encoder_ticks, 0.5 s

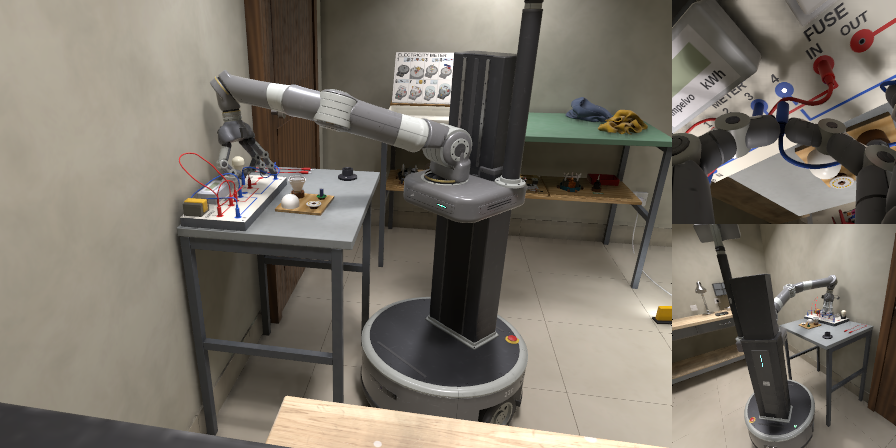R joints 10 69 -83 64 23 131 57, 553 -415 890, -1 20 -98, -100 -4 0, 3, tips 0 -16 159, 30 95 176, 0 11 161, -30 95 176. Torso joints 607. Base. Camera 1254 1045 1396, -54 -74 -39, -80 59 -1
2165,2835,1105,2777,2311,3538,2693,3,0,-16,159,30,95,176,0,11,161,-30,95,176,607,0,0,2048

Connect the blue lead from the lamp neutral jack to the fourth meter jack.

2160,2847,1092,2789,2328,3536,2685,0,0,-1,149,30,95,176,0,-12,145,-30,96,176,607,0,0,2048
